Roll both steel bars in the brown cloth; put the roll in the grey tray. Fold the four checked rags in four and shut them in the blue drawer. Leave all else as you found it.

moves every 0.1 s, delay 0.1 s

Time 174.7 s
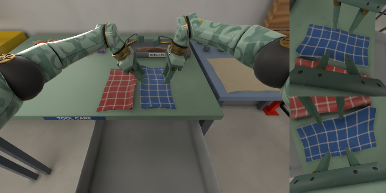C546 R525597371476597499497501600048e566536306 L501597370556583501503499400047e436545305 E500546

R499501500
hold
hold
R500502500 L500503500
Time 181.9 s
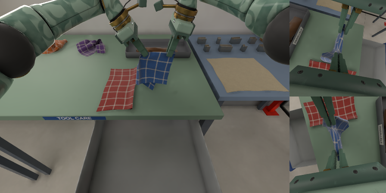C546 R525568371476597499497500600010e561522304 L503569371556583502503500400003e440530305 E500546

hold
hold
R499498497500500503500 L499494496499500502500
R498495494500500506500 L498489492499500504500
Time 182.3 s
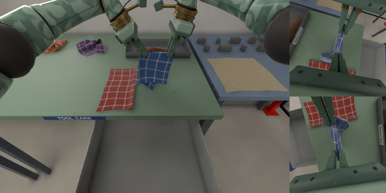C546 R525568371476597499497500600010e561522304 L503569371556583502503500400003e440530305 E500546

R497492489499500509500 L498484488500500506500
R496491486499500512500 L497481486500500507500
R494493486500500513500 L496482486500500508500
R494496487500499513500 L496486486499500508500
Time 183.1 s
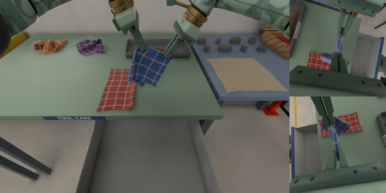C546 R521564362447585498497500600010e584524301 L501558362539592501503500400003e438518302 E500546

R492501488500500513500 L496491488499500508500
R492500488500500514500e520515495 L496492489500499508500
R492501488499500514500e518515494 L496492489500500508500
R492501488499500514500 L496492489500500508500
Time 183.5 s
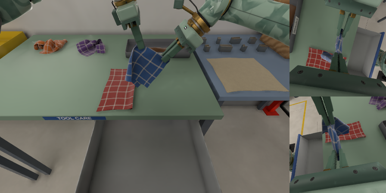C546 R518564358432573498497500600010e593530299 L499555357528596501503500400003e439513301 E500546

R491501489499500513500 L497493489500500508500
R491502489500500513500 L497494489499500509500
R491503490500500514500 L497493490499500509500
R491503490499500514500 L497494490500500508500
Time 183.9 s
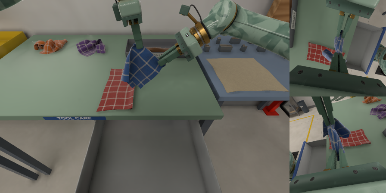C546 R514565353419559498497500600010e599538297 L498552353516599500503500400003e441508299 E500546

R491503490499500513500 L497494490500500508500
R491502490499500513500 L496494490499500508500
R493502491500500511500 L498495492500500507500
R496502494500500507500 L499496494500500505500
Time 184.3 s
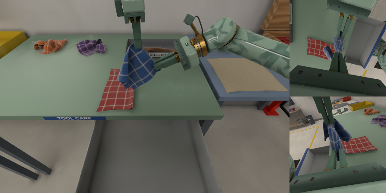C546 R510566350409542497497500600010e603548294 L497550349504600500503500400003e445504297 E500546

R498502497500500503500
hold
R500501499
hold
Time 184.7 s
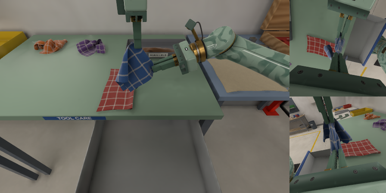C546 R509566348407536497497500600007e604551293 L497550348500600500503500400003e446503296 E500546

R501501499500500500500
hold
hold
hold
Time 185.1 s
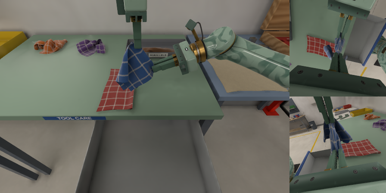C546 R509566348407536497497500600007e604551293 L497550348500600500503500400003e446503296 E500546

hold
hold
hold
hold
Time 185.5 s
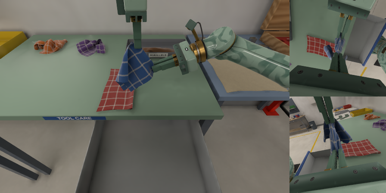C546 R509566348407536497497500600007e604551293 L497550348500600500503500400003e446503296 E500546

hold
R498501499500500499535
R496502499
R493502499 L499499499
R492502499
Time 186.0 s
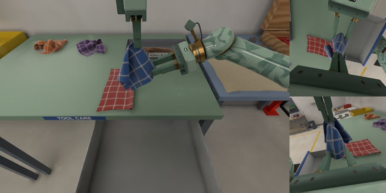C546 R508567348407536497497500600042e603551293 L496549348500600500503500400003e446503296 E500546

R492502499
R492503499
R491503499
R492502499
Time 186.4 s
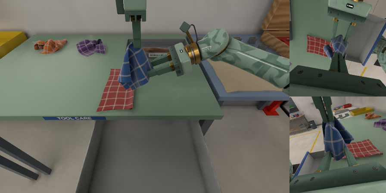C546 R505568348407537497497500600042e601552294 L496549348500600500503500400003e446503296 E500546

R494502499
R496501499
R497500499
hold
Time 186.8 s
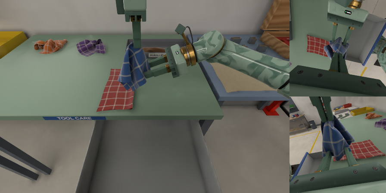C546 R502569348407537497497500600042e600553295 L496549348500600500503500400003e446503296 E500546

hold
hold
hold
hold
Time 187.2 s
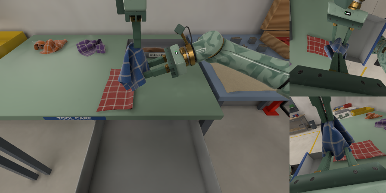C546 R502569348407537497497500600042e600553295 L496549348500600500503500400003e446503296 E500546

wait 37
R500500499500500500540
R500500499500500500540
R500499499500500500540
hold
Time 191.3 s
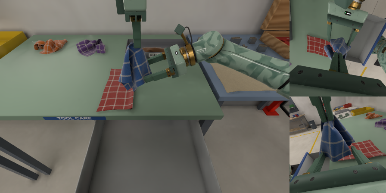C546 R502569348407537497497500600082e600553295 L496549348500600500503500400003e446503296 E500546

hold
hold
hold
hold
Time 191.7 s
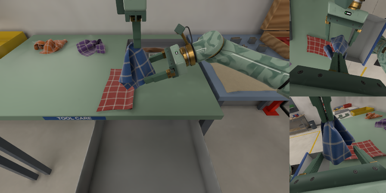C546 R502569348407537497497500600096e600553295 L496549348500600500503500400003e446503296 E500546

hold
hold
hold
hold
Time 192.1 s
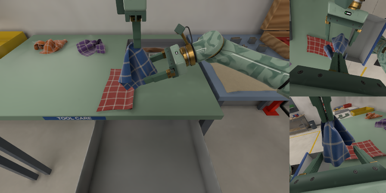C546 R502569348407537497497500600096e600553295 L496549348500600500503500400003e446503296 E500546

hold
hold
hold
hold
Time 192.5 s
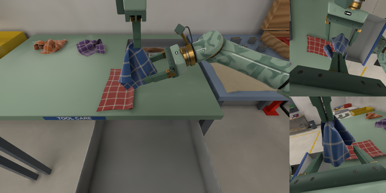C546 R502569348407537497497500600096e600553295 L496549348500600500503500400003e446503296 E500546

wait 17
R499500499500500500460
R498500498500500500460
R498500497500500500460
R498500497500500500490
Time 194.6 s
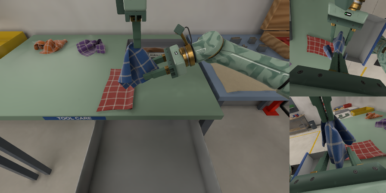C546 R501569347407536497497500600042e600553295 L496549348500600500503500400003e446503296 E500546

R499500498500500500490
R499500498500500500490
R500500499500500500490
R500499499500500500490
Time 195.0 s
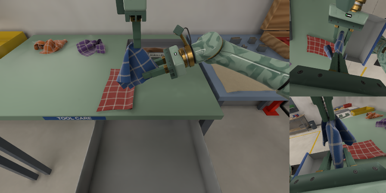C546 R501570347407536497497501600032e600553295 L496549348500600500503500400003e446503296 E500546

R500499499500500500490
R500499499501500500473
hold
hold
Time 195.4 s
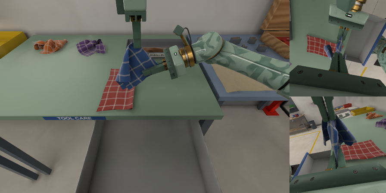C546 R501570347407537497497500600005e600553295 L496549348500600500503500400003e446503296 E500546

hold
hold
hold
hold
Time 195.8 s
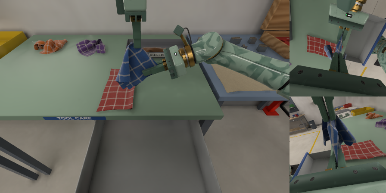C546 R501570347407537497497500600005e600553295 L496549348500600500503500400003e446503296 E500546

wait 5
R503500497500500497500 L501500496500500498500
R506500494500500494500 L501501492500500496500
R508499490500500491500 L501502488500501494500
R510499487500500488500 L502503485500501492500
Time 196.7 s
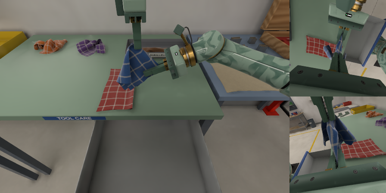C546 R502570346408540498497500600005e601551295 L497550346503600500503500400003e443503296 E500546

R512500486500501486500 L503504484500501491500
R513500486500501486500 L503504484500501490500
R512500485500500486500 L503505484500500490500
R512500485500500486500 L502506483500500491500
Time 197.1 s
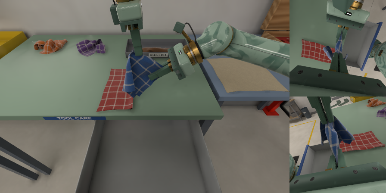C546 R507570340417556499499500600005e605542293 L498552340515599500501500400003e431506297 E500546

R511501485501500487500 L503507483500500491500
R511502484501500487500 L504507484500500491500
R511502484500500486500e502477496 L504509484500500491500
R511503484500500486500e499476497 L503509484500500490500e478514497
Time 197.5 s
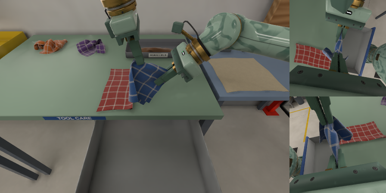C546 R512571334430571500499500600005e607534291 L499555333528596501502500400003e421511297 E500546

R511503484500499486500 L503510484500500490500
R510504485500499487500 L503510484500500491500
R510506484500500487500 L504514483499501491500
R510508482500500487500 L504517483500501491500
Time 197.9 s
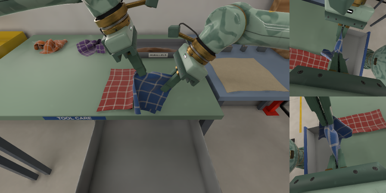C546 R516573327445584499498500600005e607525290 L501559327541591501502501400003e412517296 E500546

R510509481500500486500 L503519482500500492500
R509509482500500487500 L502518482500500493500
R506508486500500490500 L502514486500500494500
R504505490500500493500 L502510490500500495500
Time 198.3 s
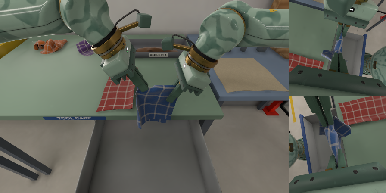C546 R520577320462593500498500600005e605519290 L502567319552585501501500400003e405525295 E500546

R503503495500500496500 L501505495
hold
hold
hold
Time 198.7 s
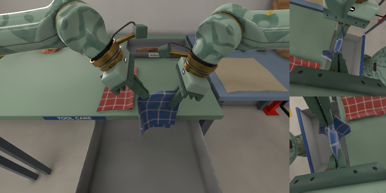C546 R522579317469595500499500600005e604517290 L503569317556583501501500400003e403529295 E500546

E499505
E494520
E489537
E487543
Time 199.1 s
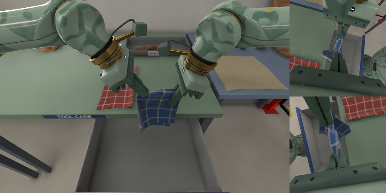C547 R521578317469595499498500600005e604517291 L502569317556583501502500400003e403528294 E500547

E490532
R500499499 L500500499
hold
hold
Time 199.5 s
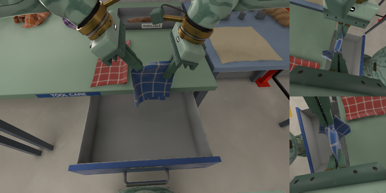C555 R517575320469595498493500600005e601514297 L498566319556583504506500400003e400526292 E497556

hold
hold
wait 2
R499509499 L499508499
R498519498 L498519498
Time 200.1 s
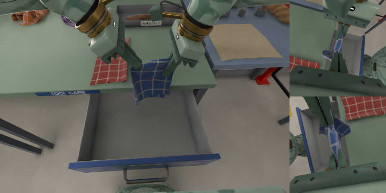C556 R517575320469595498493500600005e601514297 L498566319556583504507500400003e400526291 E497556

R498530497 L497530498
R497536497 L497536498
R497539497 L497540497
R497539497 L497539497
